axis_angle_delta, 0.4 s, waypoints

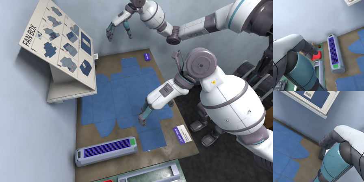R 626 -630 308, 8 4 -100, 96 -29 7, 119, tips 21 -14 152, 30 130 154, 6 130 154. L 754 -20 337, 0 0 -100, -100 0 0, 119, tips 22 14 152, 30 -130 154, 6 -130 154. Base. Camera 958 195 846, -29 -54 -79, -87 50 -3

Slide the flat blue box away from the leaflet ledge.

right position: 0.0 0.1 0.1; rotation: -0.97 -0.24 -0.02 0.1; thumb: 0.0 0.0 0.0; index: 0.0 0.0 0.0; middle: 0.0 0.0 0.0
left position: 0.0 0.1 0.0; rotation: -0.89 0.44 -0.05 0.1
base: -0.6 -1.9 0.6
